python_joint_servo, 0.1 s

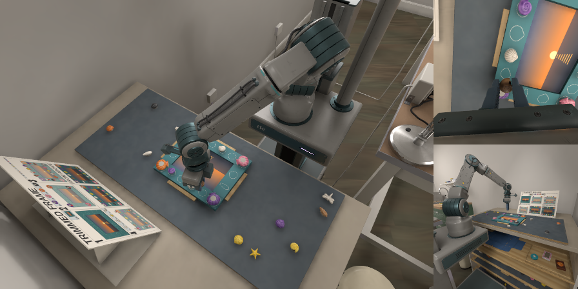R joints -29 36 -52 106 34 55 34, 542 -75 93, 1 0 -100, -95 -32 -1, 21. Torso joints 495. Base. Camera 817 228 864, -45 -37 -82, -59 81 -4
arm.servo_j([-0.512, 0.623, -0.900, 1.846, 0.597, 0.962, 0.590])
arm.gripper.move(0.021)
torso.move(0.495)
base.move(0.000, 0.000, 0.000)

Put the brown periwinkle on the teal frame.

arm.servo_j([-0.487, 0.657, -0.862, 1.866, 0.633, 0.911, 0.564])
arm.gripper.move(0.020)
